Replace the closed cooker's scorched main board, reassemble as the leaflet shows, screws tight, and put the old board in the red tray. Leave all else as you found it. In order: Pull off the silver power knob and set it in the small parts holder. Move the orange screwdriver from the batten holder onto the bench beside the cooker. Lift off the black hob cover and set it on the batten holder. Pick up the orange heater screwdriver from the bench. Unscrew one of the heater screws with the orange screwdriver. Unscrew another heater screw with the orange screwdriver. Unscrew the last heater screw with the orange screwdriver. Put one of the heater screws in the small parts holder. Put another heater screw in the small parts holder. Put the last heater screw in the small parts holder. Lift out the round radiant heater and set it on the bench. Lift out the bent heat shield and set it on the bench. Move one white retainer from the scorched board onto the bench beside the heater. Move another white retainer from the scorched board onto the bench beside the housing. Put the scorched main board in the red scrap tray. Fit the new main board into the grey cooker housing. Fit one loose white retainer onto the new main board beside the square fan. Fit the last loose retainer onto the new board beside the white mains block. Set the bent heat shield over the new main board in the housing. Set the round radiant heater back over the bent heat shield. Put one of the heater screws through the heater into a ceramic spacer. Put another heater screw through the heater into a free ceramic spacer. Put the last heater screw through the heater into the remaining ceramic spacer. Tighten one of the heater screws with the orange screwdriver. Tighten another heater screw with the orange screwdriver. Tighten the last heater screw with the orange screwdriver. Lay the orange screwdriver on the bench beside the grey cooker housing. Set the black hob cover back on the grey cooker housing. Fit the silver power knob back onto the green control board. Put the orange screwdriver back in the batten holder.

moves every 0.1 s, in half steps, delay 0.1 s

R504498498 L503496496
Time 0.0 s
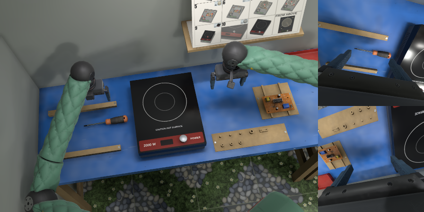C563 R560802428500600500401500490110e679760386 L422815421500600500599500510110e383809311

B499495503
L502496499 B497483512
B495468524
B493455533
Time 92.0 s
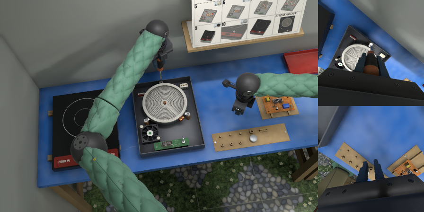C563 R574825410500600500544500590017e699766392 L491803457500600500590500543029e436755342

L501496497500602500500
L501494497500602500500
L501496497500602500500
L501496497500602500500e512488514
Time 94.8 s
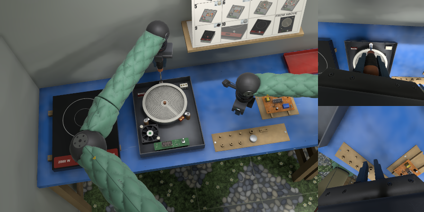C563 R574825410500600500544500590017e698766392 L492804457499600500600501504029e436754342

L497504495501394497500
L498504496499394498500
L498504496499402498500e517520507
L500504496500436500500
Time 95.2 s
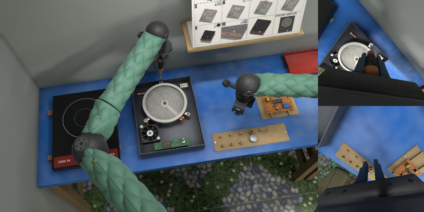C563 R574825410500600500544500590017e698766392 L491804457499600500571500571029e437758342

L500504496502474499500
hold
hold
L499496498
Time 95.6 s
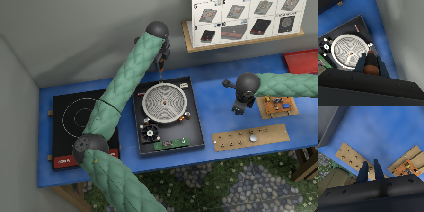C563 R574825410500600500544500590017e698766392 L491804457499600500548500588029e437759342

L499488498500502500500
L501486497500516500500
L501488497500536500500
L500494496500566500500
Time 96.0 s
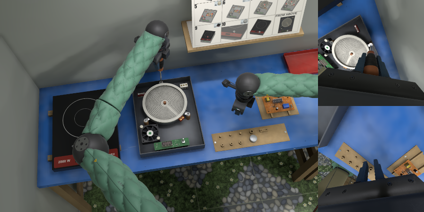C563 R574825410500600500544500590017e698766392 L491803457500600500552500585029e437758342

L499496498500590500500
L500496500500600500500e509484513
L500496500500600500500
L501496497500602500500
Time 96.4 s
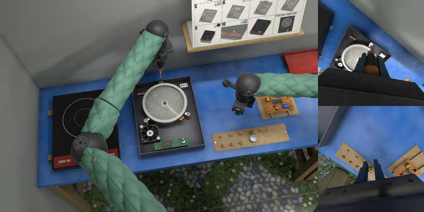C563 R574825410500600500544500590017e699766392 L491803457500600500591500542029e436755342

L501496497500602500500e512488514
L501496497500604500500
L501496497500602500500
L503498496500600500500e512490514
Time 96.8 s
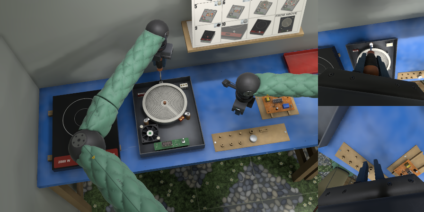C563 R574825410500600500544500590017e699765392 L491803457500600500595500469029e435752342

L504496498500602500500
L501496497500604500500
L501496497500604500500e511488512
L500496496500600500500
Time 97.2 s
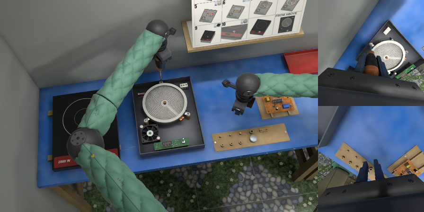C563 R574825410500600500544500590017e698766392 L492803457500600500549500413029e435749343

L501494497500602500500
L502496495500604500500
L500498496500594500500e513496513
L500506496500560500500
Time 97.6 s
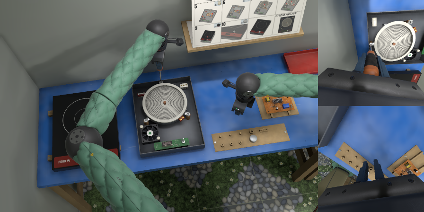C563 R574825410500600500544500590017e698766392 L492803457500600500477500403029e434747343

L501510497500522500500
L501510497500486500500
L499504498500462500500
L499504498500434500500e513512509
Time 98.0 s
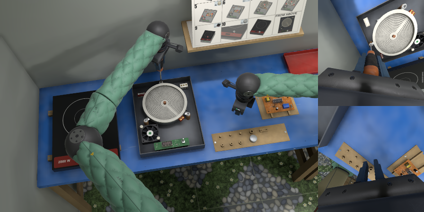C563 R574825410500600500544500590017e698765392 L492804457500600500456500410029e434746343

L499504498500410500500
L500504500500400500500
L497504499500398500500
L497504499502396499500e515518508
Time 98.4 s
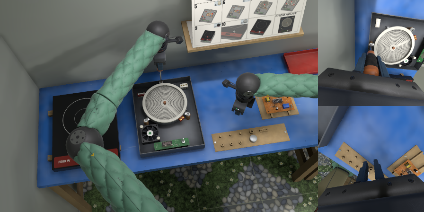C563 R574825410500600500544500590017e698766392 L492804457500600500512500401029e435748343

L496504497502394499500
L499504498500396500500
L499504498500394500500
L498504496500394500500e516520510
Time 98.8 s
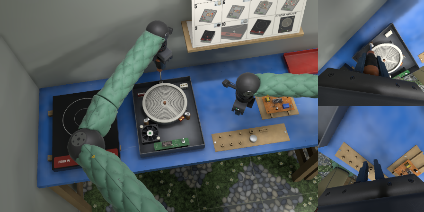C563 R574825410500600500544500590017e698766392 L492804457500600500570500428029e436751343

L496504497502396499500
L496504497502396499500
L498504496500394500500e517522507
L498504496500394500500
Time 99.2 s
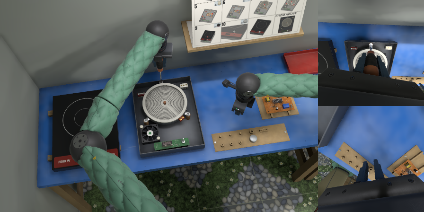C563 R574825410500600500544500590017e698766392 L491804457500600500600500504029e436754342

L497504495502396499500
L497504495502396499500e516526505
L497504495500400500500
L498504496500436500500
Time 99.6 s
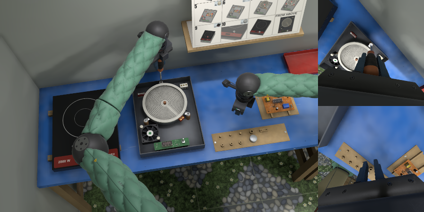C563 R574825410500600500544500590017e698766392 L491804457500600500570500571029e437758342

hold
hold
L501504497500498500500
hold
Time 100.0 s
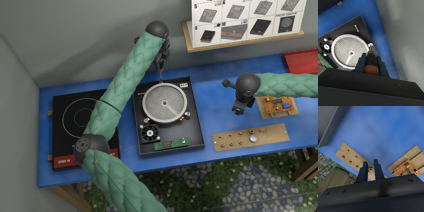C563 R574825410500600500544500590017e698766392 L491804457500600500548500587029e438759342

hold
L498496496
L498488496500502500500
L498486496500516500500
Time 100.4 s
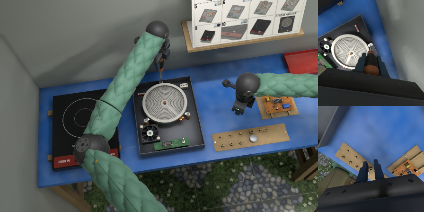C563 R574825410500600500544500590017e698766392 L491804457499600500548500588029e438759342

L501488497500536500500e511490512
L501494497500566500500e508486512
L502494499500588500500
L499496498500600500500
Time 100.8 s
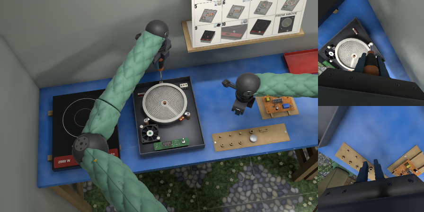C563 R574825410500600500544500590017e699766392 L491803457500600500570500572029e437757342

R499498498 L499498498500602500500e508484512
L499498498500602500500
L502494499500600500500
L503496496499600498500
